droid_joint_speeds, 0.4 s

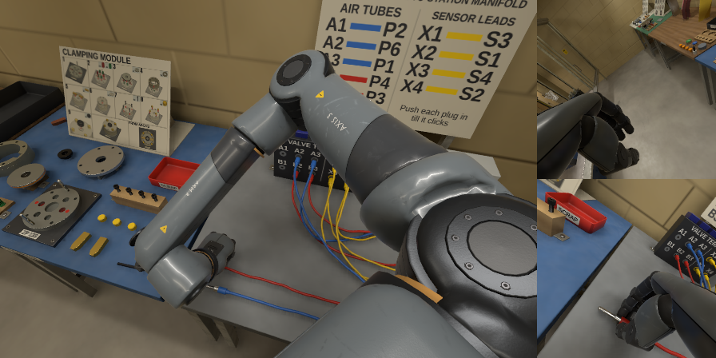R joints 86 37 -106 112 -123 90 -22, 406 -91 16, 8 5 -100, 56 -83 1, 7, tips 17 34 123, 24 58 125, 6 58 123, -13 40 64. L joints 117 146 -66 109 -94 111 -155, 245 524 510, 0 1 -100, -68 -73 -1, 22, tips 16 -28 124, 25 -66 124, 6 -66 124, -13 -40 66. Torso joints 716. Base. Head -35 48. Camera 113 -44 609, 55 -38 -74, -57 -82 0

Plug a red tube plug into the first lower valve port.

[0.10, 0.09, 0.06, 0.13, 0.09, 0.06, -0.02, 0.99, 0.000, 0.000, 0.000, 0.000, 0.000, 0.000, 0.000, 0.000, 0.000, 0.000, 0.000, -0.007, 0.00, 0.01, 0.00, 0.00, 0.00, 0.00, -0.01, 0.77, 0.000, 0.000, 0.000, 0.000, 0.000, 0.000, 0.000, 0.000, 0.000, 0.000, 0.000, 0.000, 0.001, 0.000, 0.000, 0.000, 0.00, 0.00]
